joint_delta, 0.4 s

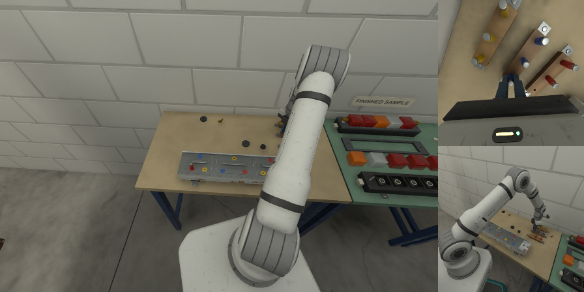R joints 38 51 87 0 42 32, 542 -371 41, 0 0 -100, -94 -35 0, 11. Torso joints 572. Base. Head -15 52. Camera -3 130 747, 60 -17 -78, -27 -96 0

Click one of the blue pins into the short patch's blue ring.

R495468516500517495489 B500500500 E500500
